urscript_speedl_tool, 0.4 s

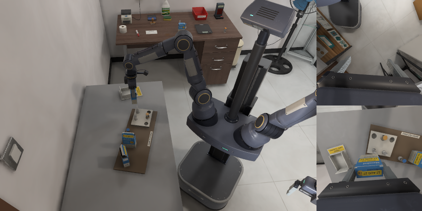R -157 913 969, 0 100 0, 13 0 -99, 69. L 565 842 280, 0 100 0, 81 0 -59, 110. Base. Camera 1930, 0 73 68, 100 0 0

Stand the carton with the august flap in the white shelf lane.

speedl(in_tool([-0.006, -0.238, 0.053, 0.00, -0.01, -0.22]), a=5) # right
rq_move(101) # right
speedl(in_tool([0.000, -0.001, 0.000, 0.00, 0.00, 0.00]), a=5) # left
rq_move(0) # left
set_base([0.000, 0.000, 0.000])
